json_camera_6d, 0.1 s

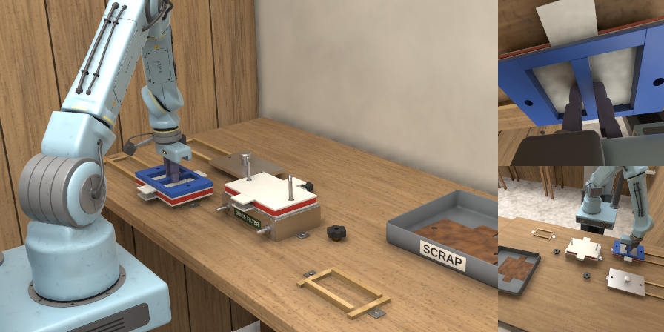R -187 22 1654, 6 93 35, 57 26 -78, 15. Base. Camera 634, -5 -94 -35
{"arm": {"position": [-0.187, 0.022, 1.654], "rotation": [0.819, -0.246, 0.519, 0.571, 0.259, -0.779], "gripper": 0.015}, "base": [0.000, 0.000, 0.000]}

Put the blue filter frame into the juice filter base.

{"arm": {"position": [-0.188, 0.014, 1.651], "rotation": [0.819, -0.246, 0.519, 0.572, 0.260, -0.778], "gripper": 0.000}, "base": [0.000, 0.000, 0.000]}
